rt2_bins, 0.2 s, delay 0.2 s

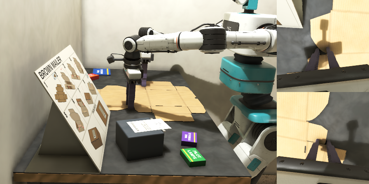R 515 -133 865, 1 11 -99, 3 -99 -11, 28. L 591 185 865, 1 -12 -99, 19 -97 12, 27. Camera 623 1323 1282, -6 -95 -30, -100 4 4

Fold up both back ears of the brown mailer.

0 121 143 128 128 128 113 200 139 136 128 128 128 124 200
